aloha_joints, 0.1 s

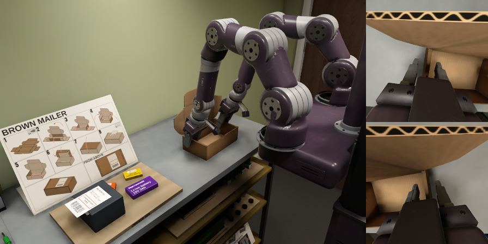R joints -12 34 42 88 -1 -6 10, 496 -97 62, 37 8 -93, 7 -100 -6, 44. L joints -9 34 39 94 3 -9 8, 484 125 62, 37 -5 -93, 2 -100 6, 44. Torso joints 779. Base. Camera -253 846 682, 66 -60 -46, -69 -73 -3
[-0.153, 0.595, 0.684, 1.638, 0.048, -0.154, 0.138, 0.47, -0.208, 0.586, 0.742, 1.530, -0.012, -0.106, 0.167, 0.47, 0.779, 0.000, 0.000, 0.000]

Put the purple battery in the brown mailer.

[-0.151, 0.610, 0.520, 1.576, 0.013, 0.319, 0.183, 0.47, -0.211, 0.613, 0.576, 1.459, -0.014, 0.369, 0.180, 0.47, 0.779, 0.000, 0.000, 0.000]
